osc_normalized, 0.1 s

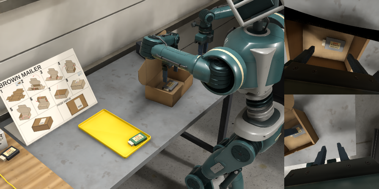R 389 -215 160, 1 0 -100, 0 -100 0, 36. L 453 -22 92, 0 -1 -100, 16 -99 1, 106. Base. Camera -489 1277 1120, 54 -61 -59, -76 -65 -1

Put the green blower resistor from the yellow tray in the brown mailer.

[0.000, 0.000, 0.000, 0.000, 0.000, 0.000, 0.35, -0.045, 0.116, 0.023, -0.002, 0.000, 0.054, -0.93, 0.000, 0.000, 0.000]
